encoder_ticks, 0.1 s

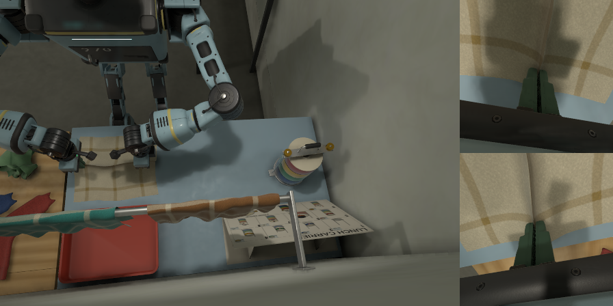R joints 107 38 -103 111 76 -76 -14, 442 -157 34, 0 0 -100, 100 -2 0, 2. L joints 112 24 -107 105 80 -73 -7, 442 78 34, 0 0 -100, -100 0 0, 2. Torso joints 405. Base. Camera 832 252 1106, -35 13 -93, 9 99 10
3269,2486,881,3312,2913,1188,1891,2,3317,2324,826,3240,2960,1221,1967,2,405,0,0,2048

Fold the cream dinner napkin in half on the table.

3295,2494,899,3331,2942,1162,1893,0,3349,2330,837,3257,2991,1205,1967,0,405,0,0,2048
